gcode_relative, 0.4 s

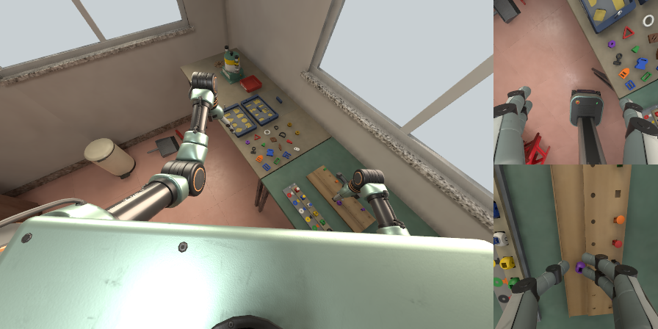R 378 -432 70, 3 -4 -100, 56 -83 5, 18, tips 0 -18 146, 12 17 147, -12 17 147. L 599 164 262, 0 0 -100, 0 -100 0, 126, tips 0 75 145, 12 -74 147, -12 -74 147. Base. Camera 118 1 852, 47 3 -88, 5 -100 0

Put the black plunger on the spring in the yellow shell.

T1 G91 G1 X19.7 Y-65.3 Z-8.1 A0.2 B-0.2 C0.7 S18.2
T2 G91 G1 X0.0 Y-0.3 Z0.1
